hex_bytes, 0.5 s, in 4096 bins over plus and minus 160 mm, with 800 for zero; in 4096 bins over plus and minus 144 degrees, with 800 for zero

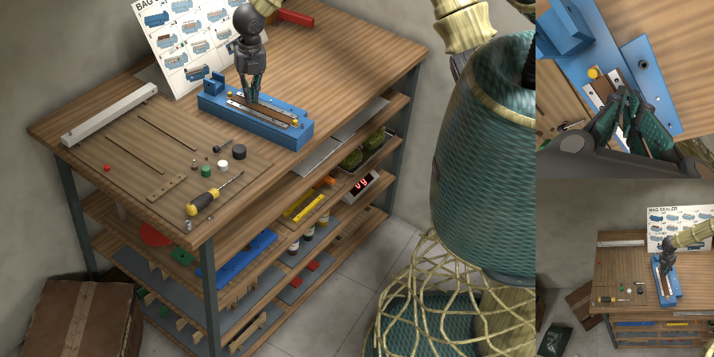R -42 1195 1553, 1 100 -6, 98 0 20, 7. Base. Camera 1276, 0 70 71, 100 0 0

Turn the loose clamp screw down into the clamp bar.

8367A17FD82C801B72FF0800800800
